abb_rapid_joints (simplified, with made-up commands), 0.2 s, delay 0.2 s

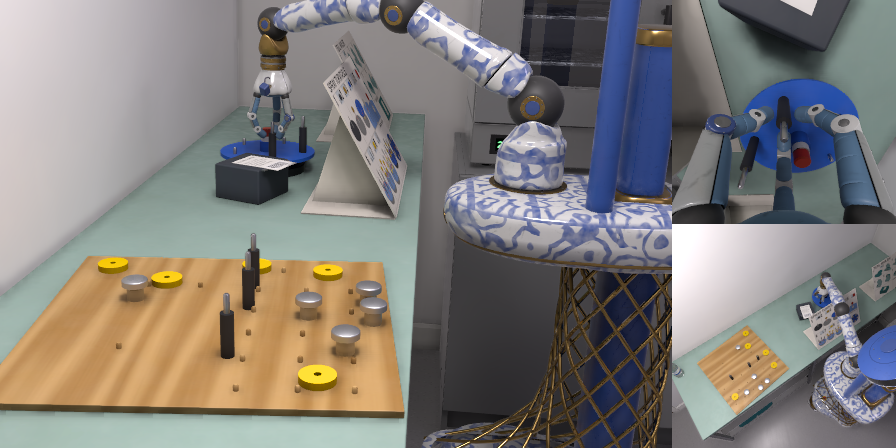R joints 12 54 -14 52 12 75 7, 644 -193 113, 1 0 -100, 86 -51 1, 29, tips 0 -22 147, 19 11 146, -19 11 147. Torso joints 583. Base. Camera 255 1706 530, 11 -94 -32, -99 -13 2
MoveAbsJ [12.3,53.6,-14.1,52.3,12.2,74.8,6.6], v10, fine, tool0;
g_MoveTo 28.7;
Set_thumb [0.0,-22.1,146.7];
Set_index [19.5,11.4,146.2];
Set_middle [-19.4,11.2,146.7];
Set_torso [582.7];
Set_base [0.0,0.0,0.0];

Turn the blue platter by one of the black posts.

MoveAbsJ [9.5,48.5,-14.4,51.9,11.3,80.2,9.6], v300, fine, tool0;
Set_thumb [0.0,-22.2,146.6];
Set_index [19.6,11.5,146.1];
Set_middle [-19.3,11.3,146.8];
Set_base [0.0,0.1,0.0];
